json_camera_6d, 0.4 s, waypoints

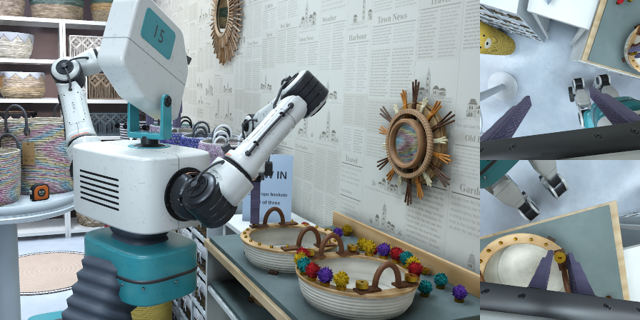R 42 161 1461, -2 99 14, 5 -14 99, 30. L -240 -118 1625, -2 99 14, 70 11 -70, 128. Base. Camera 1274, 2 -99 -14
{"right": {"position": [0.042, 0.161, 1.461], "rotation": [-0.999, -0.028, 0.043, 0.046, -0.142, 0.989], "gripper": 0.030}, "left": {"position": [-0.240, -0.118, 1.625], "rotation": [0.711, -0.086, 0.698, 0.703, 0.113, -0.702], "gripper": 0.128}, "base": [0.000, 0.000, 0.000]}

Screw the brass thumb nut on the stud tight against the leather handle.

{"right": {"position": [0.042, 0.148, 1.458], "rotation": [-0.674, 0.089, -0.733, -0.738, -0.112, 0.665], "gripper": 0.030}, "left": {"position": [-0.240, -0.118, 1.625], "rotation": [0.711, -0.086, 0.698, 0.703, 0.114, -0.702], "gripper": 0.128}, "base": [0.000, 0.000, 0.000]}
